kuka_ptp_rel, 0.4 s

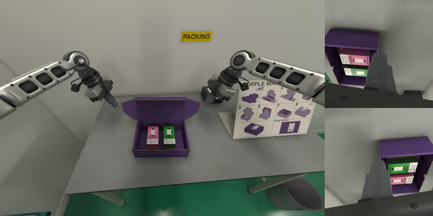R joints 80 46 -83 81 100 -78 114, 514 -200 199, -1 34 -94, -99 -15 -5, 0. L joints 69 47 -66 83 -88 85 -64, 508 216 200, 0 -34 -94, 99 -12 5, 0. Torso joints 486. Base. Head 0 45. Camera 121 0 562, 71 0 -71, 0 -100 0

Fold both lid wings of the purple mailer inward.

R: PTP_REL {A1 -0.23, A2 -0.68, A3 -0.04, A4 3.38, A5 -1.14, A6 0.91, A7 4.04}
R: GRIP(0.1)
L: PTP_REL {A1 -0.37, A2 -0.64, A3 -0.34, A4 3.37, A5 -0.82, A6 -0.73, A7 3.86}
